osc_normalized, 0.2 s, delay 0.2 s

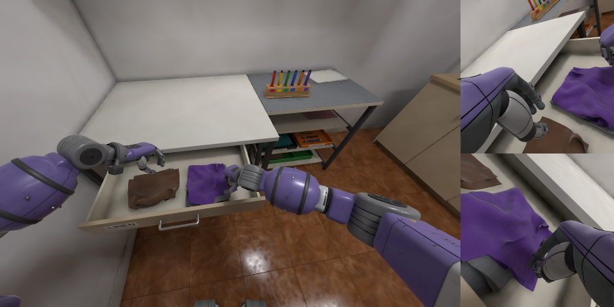R 494 -4 741, 0 0 -100, 89 45 0, 0, tips 15 54 120, 23 55 126, 5 47 124, -12 47 122. L 490 270 874, 2 -9 -100, -90 43 -6, 22, tips 15 -28 124, 24 -65 126, 6 -66 125, -10 -40 66. Base. Head 0 49. Camera 158 0 1329, 66 0 -75, 0 -100 0

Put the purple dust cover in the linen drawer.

[-0.031, 0.055, 0.063, -0.003, -0.039, 0.206, 1.00, -0.019, -0.087, 0.054, 0.010, 0.058, 0.036, -0.006, 0.030, 0.020, 0.000, 0.000, 0.000, 0.000, 0.000, 0.000, 0.000, 0.000, 0.000, 0.54, 0.000, 0.000, 0.000, 0.000, 0.000, 0.000, 0.000, 0.000, 0.000, 0.000, 0.000, 0.000, 0.000, 0.000, 0.000, 0.000, 0.000]
